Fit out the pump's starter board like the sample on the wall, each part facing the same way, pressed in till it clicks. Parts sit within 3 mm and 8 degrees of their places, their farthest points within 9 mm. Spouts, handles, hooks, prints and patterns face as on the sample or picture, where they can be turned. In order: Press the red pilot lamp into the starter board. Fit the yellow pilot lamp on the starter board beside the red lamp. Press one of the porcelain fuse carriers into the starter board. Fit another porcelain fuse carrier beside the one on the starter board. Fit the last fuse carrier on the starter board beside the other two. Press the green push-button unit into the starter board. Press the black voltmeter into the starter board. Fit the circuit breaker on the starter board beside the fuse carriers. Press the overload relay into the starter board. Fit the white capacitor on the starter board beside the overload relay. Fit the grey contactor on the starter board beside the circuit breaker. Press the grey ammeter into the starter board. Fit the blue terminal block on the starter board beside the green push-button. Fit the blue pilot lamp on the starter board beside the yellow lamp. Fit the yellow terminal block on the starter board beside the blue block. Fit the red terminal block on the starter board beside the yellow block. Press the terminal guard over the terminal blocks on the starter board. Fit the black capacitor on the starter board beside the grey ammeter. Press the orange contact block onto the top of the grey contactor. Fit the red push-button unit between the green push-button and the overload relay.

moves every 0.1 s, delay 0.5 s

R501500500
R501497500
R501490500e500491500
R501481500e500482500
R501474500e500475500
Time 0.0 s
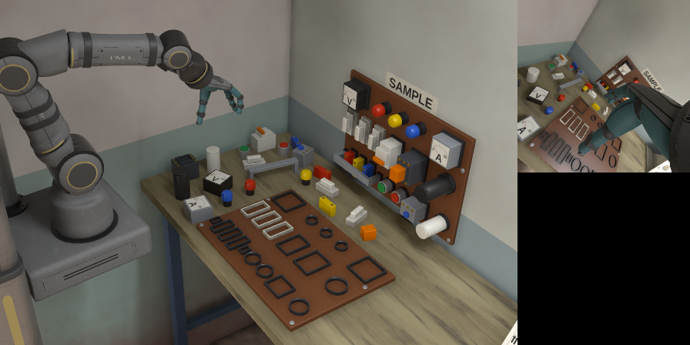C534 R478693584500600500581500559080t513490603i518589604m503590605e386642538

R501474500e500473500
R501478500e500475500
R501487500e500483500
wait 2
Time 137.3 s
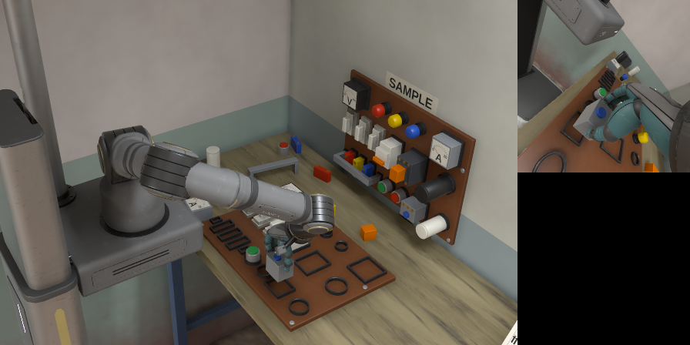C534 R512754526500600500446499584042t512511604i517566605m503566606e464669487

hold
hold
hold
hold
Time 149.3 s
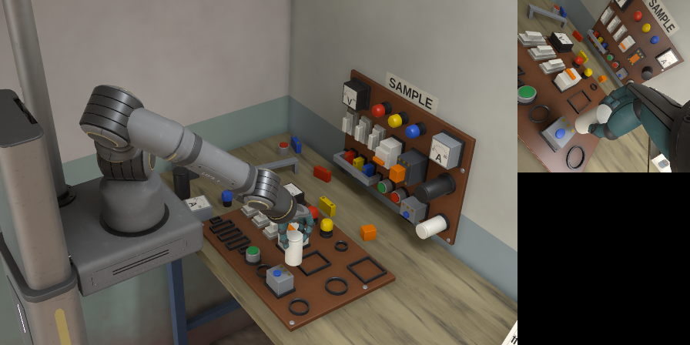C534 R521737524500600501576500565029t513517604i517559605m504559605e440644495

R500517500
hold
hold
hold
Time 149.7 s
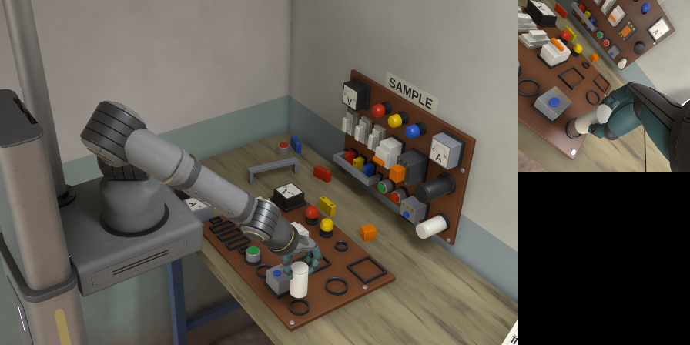C534 R522747511500600500584500554029t513517604i517559605m504559605e441649490

hold
hold
hold
R501500502
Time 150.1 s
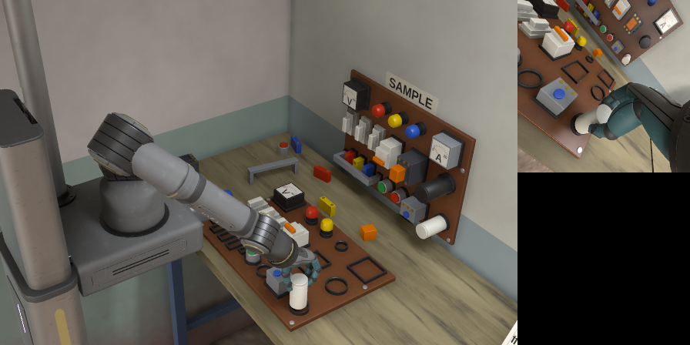C534 R522753511500600500584500554029t513517604i517559605m504559605e444654488

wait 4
R500501501501500498500
R500503501501500497500
R500505501501500497500
R501506501
R501506501
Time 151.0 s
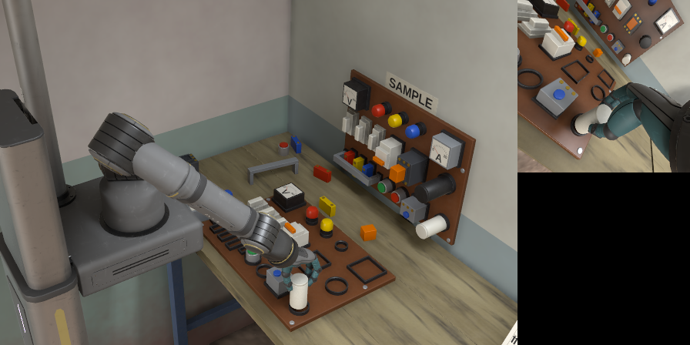C534 R522753511500600500584500554029t513517604i517559605m504559605e444653488

R501506501
R500506501t502528490i500482494
R500507501
R500507500
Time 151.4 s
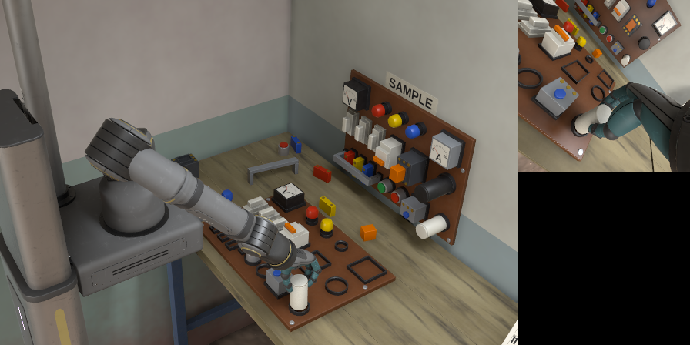C534 R522754511503600501584497554029t513517604i517559605m504559605e443655486

R501507500
R501509500
R500510501
R499512501
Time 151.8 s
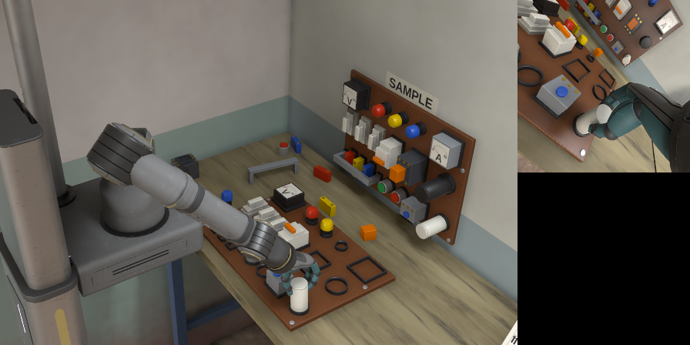C534 R523756511503600501584497554029t512517604i518559605m504559605e444657485

R499514501
R499516501
R502500500500500500500
R500500500
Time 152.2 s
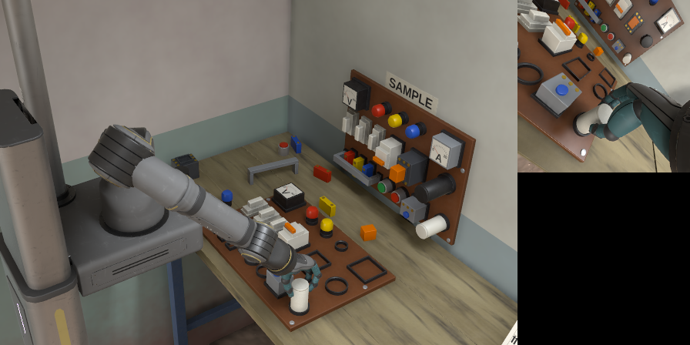C534 R523757511504600501584497554029t512518604i518559605m504560605e445658485

hold
R500502501
hold
hold
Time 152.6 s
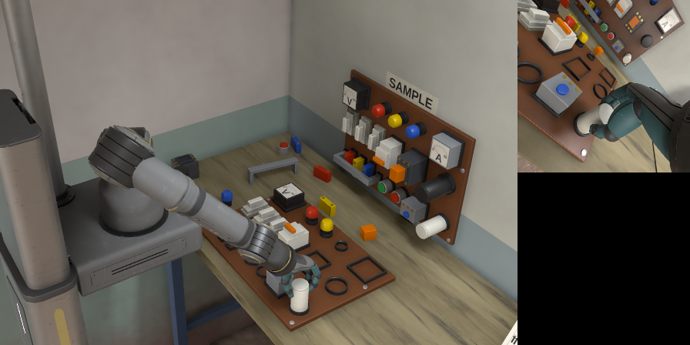C534 R523757511504600500584496554029t512518603i518559605m504559605e445658485

R499501501501500501500t503524494i499485496m500491497
R499498501t501510498i499493499m500496499
R499491501t500499500i500501500m500501500
R500482502
R501474506t500498500i500501500m500501500
R503471512t500498500i500501500m500501500
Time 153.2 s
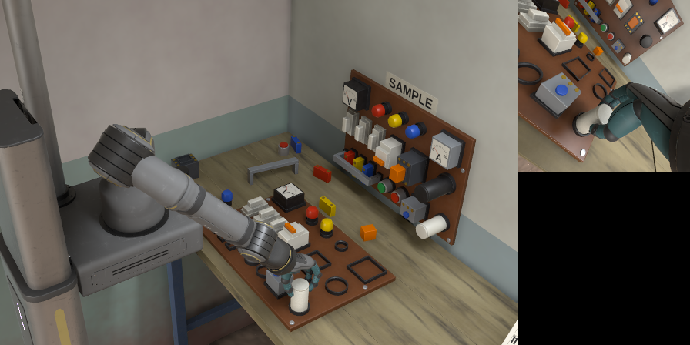C534 R523757511504600500584496554029t512518603i518559605m504560605e444658485

R506476525501500501500t500496500i500504500m500505500
R508484539503500502500t501491500i500510500m500510499
R509490553504500503500t501487500i500515500m500514499
R508493562505501504500t501484500i500516500m500516499
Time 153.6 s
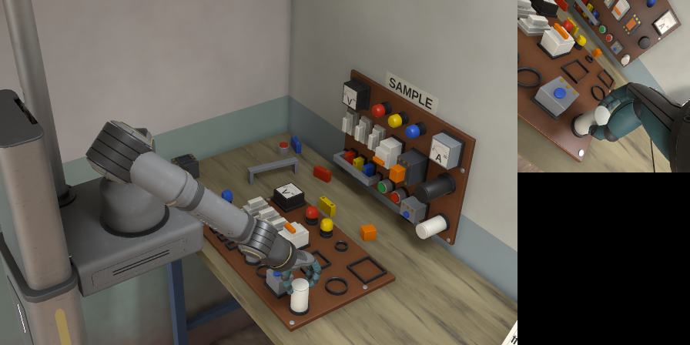C534 R523754511503600501584497554033t512516604i518561605m504562606e443656486

R505495567506501504500t501488501i500515500m500516500
R502496569506501504500t501490500i499509500
R498497569506501504500t500494500i499505500
R495498568506501504500i500502500
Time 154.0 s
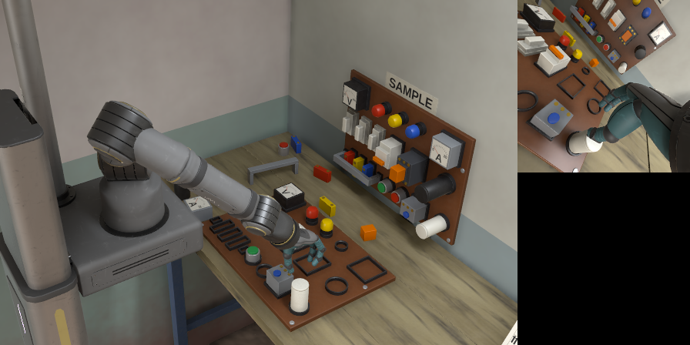C534 R525746523502600504584497554050t512507604i518570605m504571605e446648492

R491499567506500504500
R488499567506500504500
R484500566506501504500
R481500565506501504500
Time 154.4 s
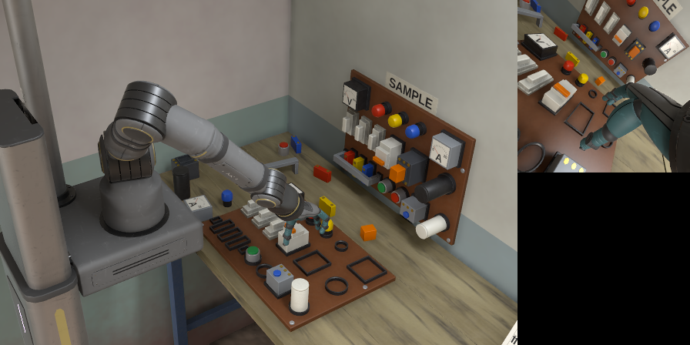C534 R526744543497600509585498552079t513494604i518585605m504586605e454644499

R476501563506501504500
R473501562506501504500
R468502560506500504500
R465502558506500503500
